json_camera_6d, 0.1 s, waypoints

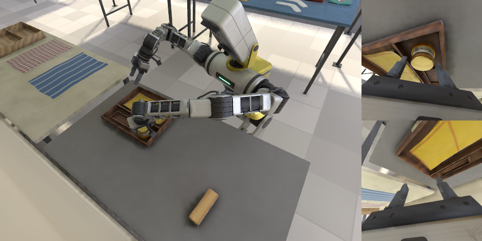R -247 -224 1038, -49 72 49, 41 68 -60, 72. L -178 30 923, -13 32 94, -91 34 -24, 73. Base. Camera 771, -4 -65 -76
{"right": {"position": [-0.247, -0.224, 1.038], "rotation": [0.769, 0.092, 0.632, 0.412, 0.684, -0.601], "gripper": 0.072}, "left": {"position": [-0.178, 0.030, 0.923], "rotation": [0.398, 0.884, -0.245, -0.908, 0.342, -0.240], "gripper": 0.073}, "base": [0.000, 0.000, 0.000]}

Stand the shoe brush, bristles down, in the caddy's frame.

{"right": {"position": [-0.246, -0.221, 1.036], "rotation": [0.769, 0.091, 0.632, 0.413, 0.685, -0.601], "gripper": 0.072}, "left": {"position": [-0.176, 0.024, 0.908], "rotation": [0.387, 0.890, -0.241, -0.914, 0.335, -0.231], "gripper": 0.075}, "base": [0.000, 0.000, 0.000]}
